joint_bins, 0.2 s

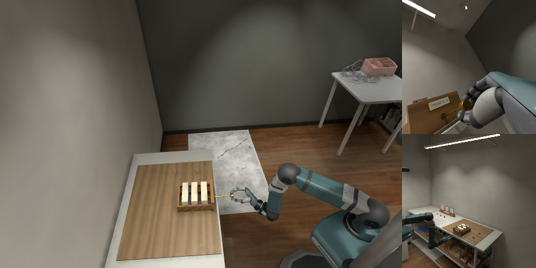R joints -38 74 109 -110 63, 497 385 30, 34 94 -3, 80 -28 53, 16, tips 15 30 124, 22 63 125, 4 59 125. Torso joints 579. Base. Camera -155 779 1129, 72 -25 -64, -37 -93 -5

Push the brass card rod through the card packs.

124 130 113 139 126 4 128 128 128 128 128 128 128 128 128 128 128 128 128
